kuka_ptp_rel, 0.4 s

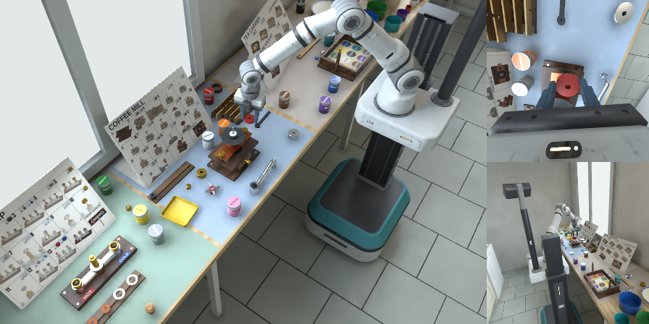R joints 44 40 88 0 52 121, 493 -419 176, 0 0 -100, -26 97 0, 43. Torso joints 595. Base. Camera 1478 266 1410, -50 -37 -78, -59 81 0

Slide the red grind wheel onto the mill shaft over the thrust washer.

PTP_REL {A1 -2.39, A2 3.84, A3 -14.79, A4 -0.03, A5 10.93, A6 2.47}
GRIP(37.1)
